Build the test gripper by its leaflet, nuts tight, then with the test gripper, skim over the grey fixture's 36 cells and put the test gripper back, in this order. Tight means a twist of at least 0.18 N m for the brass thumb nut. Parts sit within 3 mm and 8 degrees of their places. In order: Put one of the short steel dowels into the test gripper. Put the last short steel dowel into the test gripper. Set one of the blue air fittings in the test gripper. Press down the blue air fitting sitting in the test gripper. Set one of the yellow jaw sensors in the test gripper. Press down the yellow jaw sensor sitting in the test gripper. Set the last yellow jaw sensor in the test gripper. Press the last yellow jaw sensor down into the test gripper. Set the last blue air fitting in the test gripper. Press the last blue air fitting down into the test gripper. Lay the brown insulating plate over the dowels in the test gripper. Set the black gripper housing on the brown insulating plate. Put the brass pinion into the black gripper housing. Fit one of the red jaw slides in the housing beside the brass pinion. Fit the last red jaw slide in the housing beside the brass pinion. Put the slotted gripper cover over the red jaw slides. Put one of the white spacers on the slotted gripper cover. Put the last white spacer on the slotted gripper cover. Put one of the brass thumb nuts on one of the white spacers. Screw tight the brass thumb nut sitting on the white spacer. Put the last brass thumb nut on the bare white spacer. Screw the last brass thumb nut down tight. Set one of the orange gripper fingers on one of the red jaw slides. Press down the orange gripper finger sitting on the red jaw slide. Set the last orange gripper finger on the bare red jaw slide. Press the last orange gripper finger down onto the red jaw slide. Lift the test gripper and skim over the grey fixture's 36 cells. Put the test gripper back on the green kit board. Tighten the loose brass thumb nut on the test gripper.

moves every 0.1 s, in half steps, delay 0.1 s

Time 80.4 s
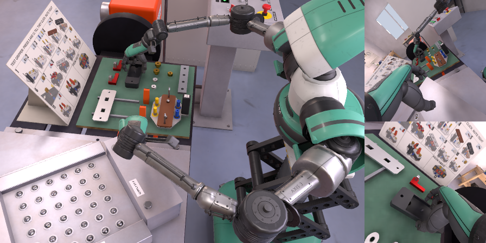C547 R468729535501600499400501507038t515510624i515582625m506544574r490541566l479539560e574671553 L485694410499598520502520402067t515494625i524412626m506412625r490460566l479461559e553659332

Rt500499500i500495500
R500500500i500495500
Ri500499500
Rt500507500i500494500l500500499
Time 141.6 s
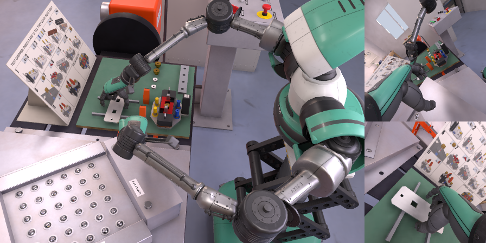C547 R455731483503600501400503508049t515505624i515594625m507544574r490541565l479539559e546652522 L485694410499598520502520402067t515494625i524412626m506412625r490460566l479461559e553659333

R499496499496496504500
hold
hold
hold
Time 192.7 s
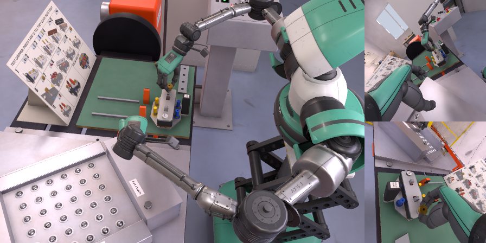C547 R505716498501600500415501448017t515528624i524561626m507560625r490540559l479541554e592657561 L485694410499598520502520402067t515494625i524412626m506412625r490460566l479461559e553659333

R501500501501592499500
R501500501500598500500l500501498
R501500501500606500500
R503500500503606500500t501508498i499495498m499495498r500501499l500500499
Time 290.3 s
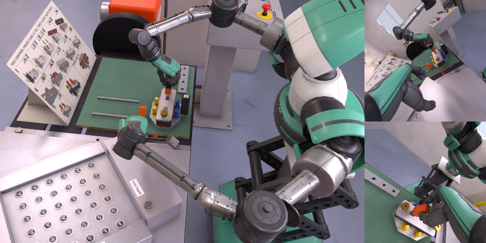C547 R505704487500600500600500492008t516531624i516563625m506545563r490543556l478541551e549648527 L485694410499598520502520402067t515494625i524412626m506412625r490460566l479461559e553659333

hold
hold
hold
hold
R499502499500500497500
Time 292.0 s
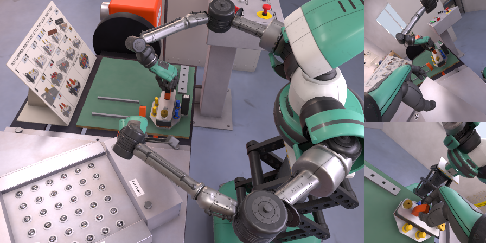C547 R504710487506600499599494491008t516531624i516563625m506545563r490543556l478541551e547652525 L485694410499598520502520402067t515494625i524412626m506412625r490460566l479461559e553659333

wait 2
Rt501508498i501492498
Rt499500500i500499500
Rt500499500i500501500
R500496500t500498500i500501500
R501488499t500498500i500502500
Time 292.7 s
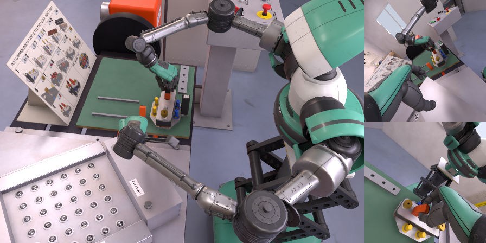C547 R504709487506600499599494491011t516529624i516565626m506545563r490543556l478541551e547652525 L485694410499598520502520402067t515494625i524412626m506412625r490460566l479461559e553659333

R501476499t500498500i500503500
R499462501501500504500t500496500i500504500m500499504r500499504l500500502e504476501
R493454501m500500506l500499503e501474496
R482474499501500504500i499502500m500500506r500498507l501498506e492486483
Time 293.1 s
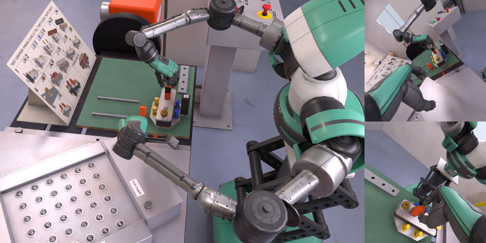C547 R503702487504600499600496491016t516525624i516568626m506544566r490542559l478541553e548648525 L485694410499598520502520402067t515494625i524412626m506412625r490460566l479461559e553659333

R472502497501500504500t499499500m500500506e487500476
R476518498501500504500m500499504r500501503l500500503e492504483
R492524500500498503500m500499504r500500502l500500502
R500526500500498503500m500500502r500500502l500500502
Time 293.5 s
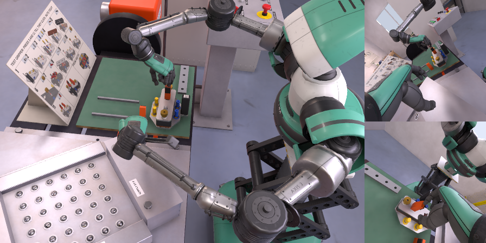C547 R499703487501600500600499492017t515524624i515569625m506544572r490542564l478540558e546648521 L485694410499598520502520402067t515494625i524412626m506412625r490460566l479461559e553659333

R500532503501500504500m500500502
R497532503r500499501
Rr500499501
Ri499503501
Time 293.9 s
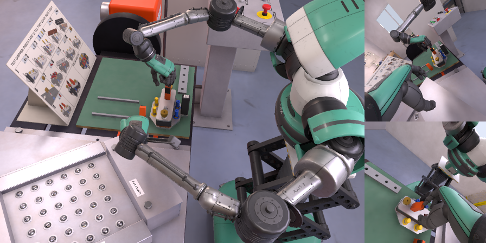C547 R500703487501600500600499492016t515524624i515567624m506543574r490540566l479540559e546649521 L486694409499598521502521402067t515494625i524412626m506412625r490460566l479461559e553659333

hold
Ri499504502
Ri500504502
R494528503
R494518503i500505502
R493504501500502503500t500498500i500507502
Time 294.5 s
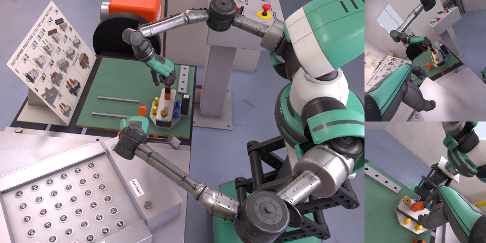C547 R500703487501600500600499492016t515524624i515568624m506544574r490540566l479540559e546649521 L485694409499598521502521402067t515494625i524412626m506412625r490460566l479461559e553659333

R490492496499516504500i500507502
R486480489499530504500i499506501
R485478484500544503500i499501500
R486484483500554503500i500497499e506492509
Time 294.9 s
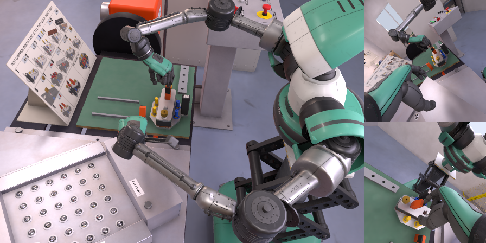C547 R497701485500600500597500477022t515523624i515575627m506544574r490540566l479540559e546649522 L484694410499598520502520402067t515494625i524412626m506412625r490460566l479461559e553659333

R486492486499558501500e507494516
R485496487499558501500i500497499e510500521
R485500487500558500500e513502524
R487498487500558500500e518498530
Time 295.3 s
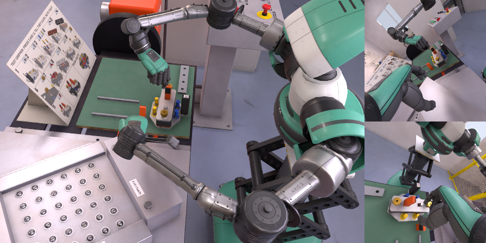C547 R494699482500600501579501439020t515522624i515572625m506544574r490540566l479540559e548648525 L485694410499598520502520402067t515494625i524412626m506412625r490460566l479461559e553659333

R487498487499558501500e522496534
R489498489499558501500
R489500489499556501500
R487500490499556501500
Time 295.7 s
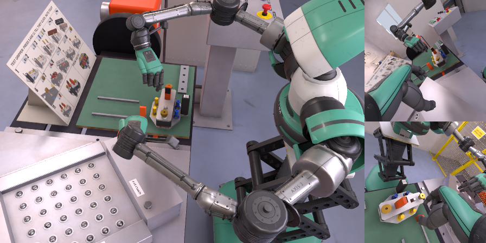C547 R491699479500600501546501411020t515522624i515571625m506544574r490540566l479540559e553647532 L485694410499598520502520402067t515494625i524412626m506412625r490460566l479461559e553659333

R486500489499558501500e527492533
R487500487499558501500e527488530
R490500487499558501500e528484528
R490500490500558500500
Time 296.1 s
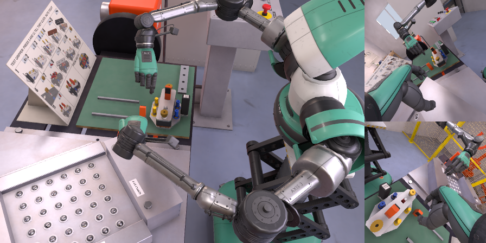C547 R488699476500600501504501400020t515522624i515571625m506544574r490540566l479540559e558645538 L485694410499598520502520402067t515494625i524412626m506412625r490460566l479461559e553659333

R490502490500558500500
R489502489499556501500
R489504489500556503500
R489506489500558500500e513470501
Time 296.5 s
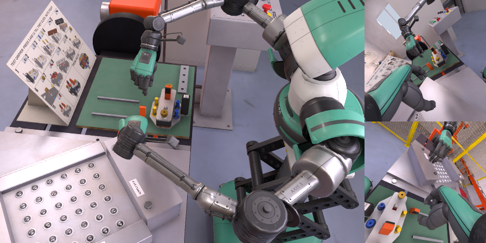C547 R486700474501600501462501407020t515522624i515571625m506544574r490540566l479540559e562642542 L485694410499598520502520402067t515494625i524412626m506412625r490460566l479461559e553659332

R489506489500558500500e511458494
R490508490499558501500e506466492
R492510491499558501500e504482496
R492514491500558500500e494500494
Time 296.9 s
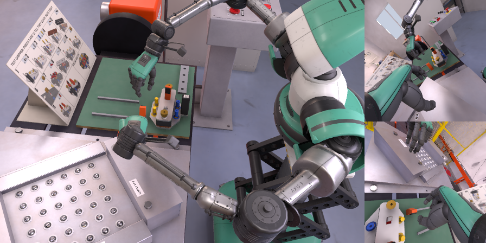C547 R483702472501600500427501432020t515522624i515571625m506544574r490540566l479540559e564635541 L485694410499598520502520402067t515494625i524412626m506412625r490460566l479461559e553659333

R492516491500558500500e490500490
R493518493500558500500
R496518496500558500500e483494480
R499520496500558500500e480506483
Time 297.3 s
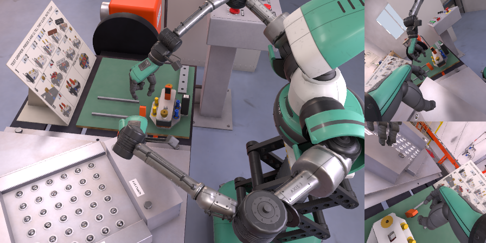C547 R482705471502600500405502468020t515522624i515571625m506544574r490540566l479540559e561635538 L485694410499598520502520402067t515494625i524412626m506412625r490460566l479461559e553659332

R499524499500556500500e477504477
R500526500501548501500
R500526500501530501500
R501524499
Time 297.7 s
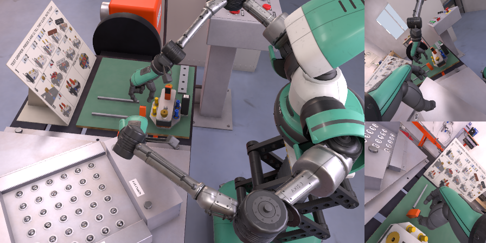C547 R482711470501600500400501505020t515522624i515571625m506544574r490540566l479540559e557636533 L485694410499598520502520402067t515494625i524412626m506412625r490460566l479461559e553659333

R501516499
hold
hold
hold
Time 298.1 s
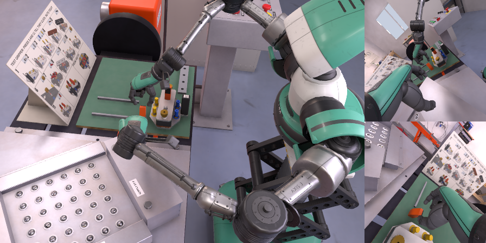C547 R482713470501600500400501507020t515522624i515571625m506544574r490540566l479540559e556637533 L485694410499598520502520402067t515494625i524412626m506412625r490460566l479461559e553659333

hold
R500510503
R500520503
R500532503
R500538503t500503500i500498500
R501532501t500505500i500495500
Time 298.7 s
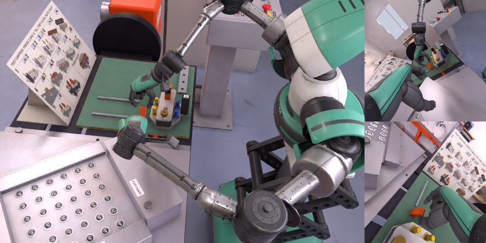C547 R481719471501600500400501507020t515522624i515571625m506544574r490540566l479540559e555640532 L485694410499598520502520402067t515494625i524412626m506412625r490460566l479461559e553659333

R500520500e496502496
R500510500t500505500i500495500
Rt500504500i500495500
Rt500504500i500495500
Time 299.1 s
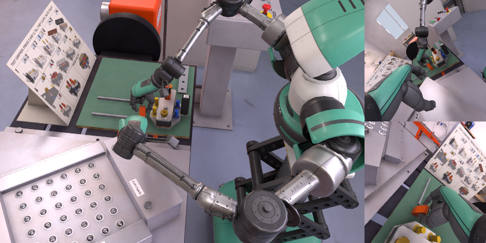C547 R481722471501600500400501507012t515528624i515566625m506544574r490540566l479540559e554640532 L485694410499598520502520402067t515494625i524412626m506412625r490460566l479461559e553659333

Rt500504500i500495500
Rt500503499i500497499
Rt501510497i502491497m500500498r500501498l500500499
Rt502516495i503485495m500500497r500500497l500500497
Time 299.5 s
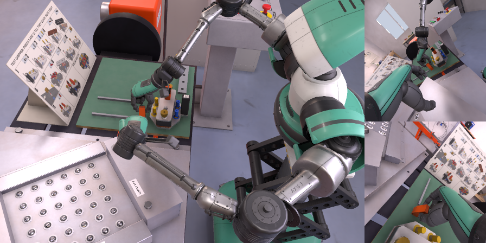C547 R481722471501600500400501507009t515530625i515563626m506544574r490540566l479540559e554640532 L485694410499598520502520402067t515494625i524412626m506412625r490460566l479461559e553659333

Rt502517494i503484494m500500497l501500497
Ri502483495m500500497r500500497
Rm500500497r500500497l501501498
Rm500500497l500500498
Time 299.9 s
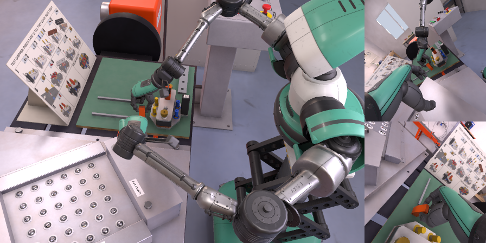C547 R481723471501600500400501507007t515531624i516563625m507544571r490540562l479540556e554640532 L485694410499598520502520402067t515494625i524412626m506412625r490460566l479461559e553659333

R500488500i503483494m500500497r500500497l500500498
R500476500m500500497l500500498
R501454499500502500500
R506434500i502484494m500500497r500501498l500501498
